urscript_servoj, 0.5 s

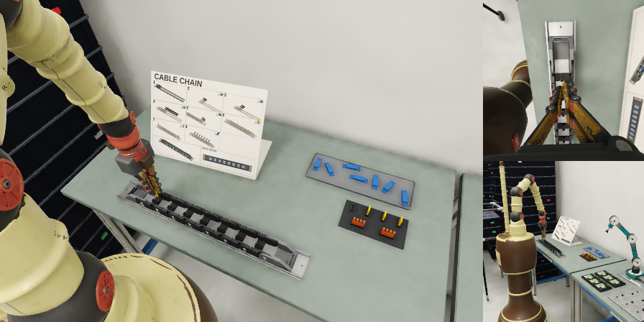R joints -34 6 44 107 -2 23 125, 383 231 84, 0 -2 -100, 100 2 0, 3. Torso joints 313. Base. Camera 37 -313 824, 56 35 -75, 45 -89 -8
servoj([-0.5858, 0.0998, 0.7740, 1.8715, -0.0378, 0.3981, 2.1752])
rq_move(249)
set_torso([0.313])
set_base([0.000, 0.000, 0.0000])

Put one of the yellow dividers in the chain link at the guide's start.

servoj([-0.6102, 0.1471, 0.7988, 1.8423, -0.0048, 0.3490, 2.1826])
rq_move(254)
set_base([0.000, 0.000, 0.0002])
